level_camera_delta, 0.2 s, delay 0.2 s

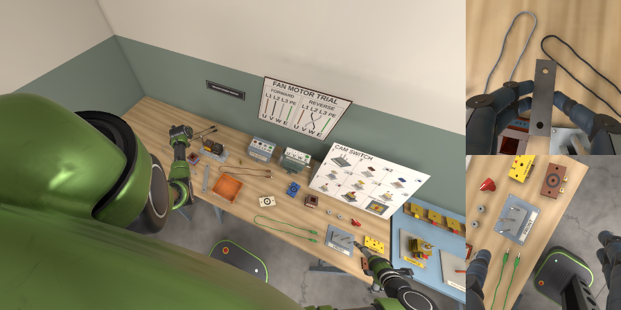R 501 786 -3, 23 97 12, 12 10 -99, 126, tips 0 -75 146, 12 74 147, -12 74 147. L -305 883 648, -33 93 16, 45 0 89, 18, tips 0 17 144, 12 -18 146, -12 -18 146. Camera 983, 0 85 53, 100 0 0

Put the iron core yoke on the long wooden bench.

R500500500500500500500i500500500m500500500 L472575502500500500485t500480492i500518493m500516493
